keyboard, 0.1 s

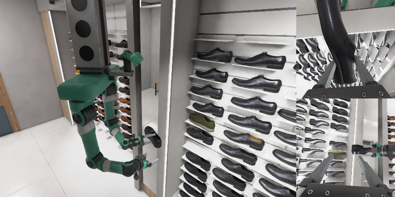R 19 791 852, 52 38 76, -82 0 57, 80. L 46 840 1131, 94 -1 35, -1 -100 0, 53. Base. Camera 2041, 0 39 92, 100 0 0

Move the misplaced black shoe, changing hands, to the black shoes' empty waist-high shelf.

L> x11 B 21 -19 -0.9
